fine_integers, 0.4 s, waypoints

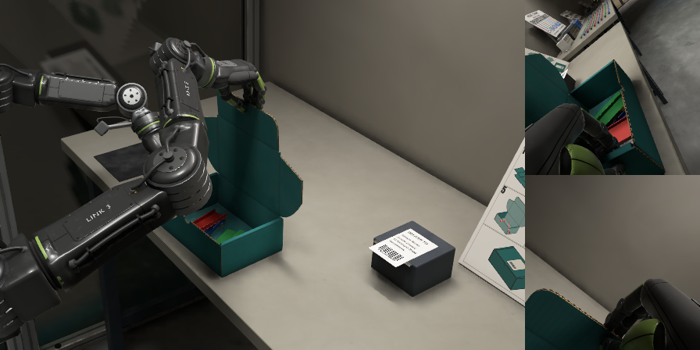R 661 -1 294, 39 -1 -92, 92 0 39, 0, tips 15 39 124, 21 52 124, 4 52 125, -13 53 122, -28 53 109. L 547 116 68, 3 -17 -98, -13 98 -17, 5, tips 15 -37 124, 21 -56 126, 4 -59 125, -12 -62 121, -27 -66 109. Base. Camera -189 -1136 960, 53 68 -50, 79 -62 1
66064,-100,29402,19966,19956,3887,0,1522,3887,12410,2094,5219,12428,435,5222,12535,-1289,5321,12205,-2767,5275,10937,54683,11579,6826,-2089,31016,-2696,491,1504,-3722,12358,2082,-5554,12551,441,-5872,12496,-1238,-6240,12098,-2694,-6597,10925,0,0,0

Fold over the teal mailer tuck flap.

63051,-164,28510,18338,18221,6324,0,1733,6077,11504,2016,4286,12022,467,4602,12238,-1206,4933,12045,-2750,5110,10929,54650,11597,6560,-2110,31014,-2697,0,1806,-5709,11532,1989,-4165,11978,470,-5209,12224,-1239,-6087,12036,-2701,-6573,10925,-15,-10,5
